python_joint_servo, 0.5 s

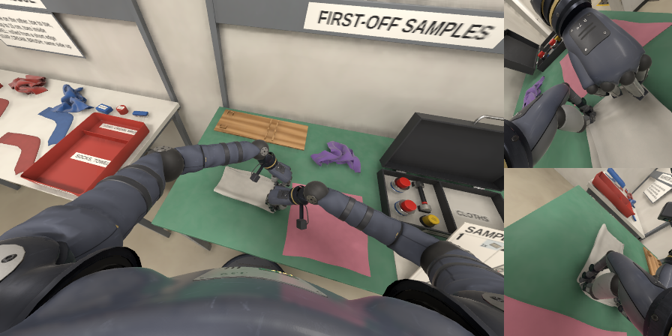R joints 25 40 -64 107 54 -48 -23, 369 -60 866, 0 0 -100, 24 97 0, 0, tips 15 40 125, 24 49 125, 9 52 125, -10 43 56, -22 42 51. L joints 58 10 -91 64 98 -47 -63, 472 -79 866, 1 -1 -100, 24 97 -1, 0, tips 15 -40 124, 22 -47 124, 7 -51 126, -10 -43 56, -22 -42 51. Torso joints 848. Base. Head 6 57. Camera 118 7 1545, 54 5 -84, 10 -100 0
right.servo_j([0.437, 0.692, -1.119, 1.870, 0.936, -0.844, -0.410])
right.gripper.move(0.000)
right.move_thumb(0.015, 0.040, 0.125)
right.move_index(0.024, 0.049, 0.125)
right.move_middle(0.009, 0.052, 0.125)
right.move_ring(-0.010, 0.043, 0.056)
right.move_little(-0.022, 0.042, 0.051)
left.servo_j([1.005, 0.166, -1.595, 1.111, 1.713, -0.828, -1.107])
left.gripper.move(0.000)
left.move_thumb(0.015, -0.040, 0.124)
left.move_index(0.022, -0.047, 0.124)
left.move_middle(0.007, -0.051, 0.126)
left.move_ring(-0.010, -0.043, 0.056)
left.move_little(-0.022, -0.042, 0.051)
torso.move(0.848)
base.move(0.000, 0.000, 0.000)
head.move(0.100, 0.999)

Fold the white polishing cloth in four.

right.servo_j([0.476, 0.683, -1.102, 1.949, 0.917, -0.937, -0.329])
right.move_thumb(0.018, 0.070, 0.110)
right.move_index(0.019, 0.035, 0.119)
right.move_middle(0.004, 0.038, 0.118)
right.move_ring(-0.011, 0.042, 0.057)
right.move_little(-0.021, 0.042, 0.051)
left.servo_j([1.054, 0.224, -1.584, 1.216, 1.702, -0.869, -1.030])
left.move_thumb(0.018, -0.068, 0.112)
left.move_index(0.020, -0.036, 0.119)
left.move_middle(0.005, -0.037, 0.117)
left.move_ring(-0.011, -0.043, 0.056)
left.move_little(-0.021, -0.041, 0.051)
head.move(0.102, 0.998)
